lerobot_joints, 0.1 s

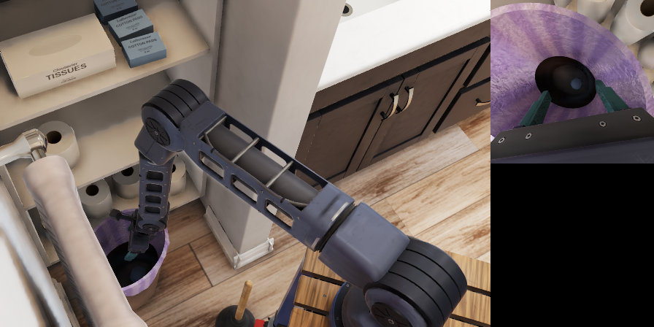R joints 25 89 3 89 -36 -16 -4, 768 -296 305, 32 8 -94, 26 -97 0, 82. Camera 420 340 2010, 5 -51 -86, -96 -26 10
{"j1.pos": 25.4, "j2.pos": 89.3, "j3.pos": 2.9, "j4.pos": 88.7, "j5.pos": -36.4, "j6.pos": -15.8, "j7.pos": -4.2, "grip.pos": 74}

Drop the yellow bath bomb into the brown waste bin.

{"j1.pos": 25.7, "j2.pos": 82.1, "j3.pos": 3.2, "j4.pos": 95.1, "j5.pos": -34.1, "j6.pos": -13.6, "j7.pos": -2.4, "grip.pos": 74}
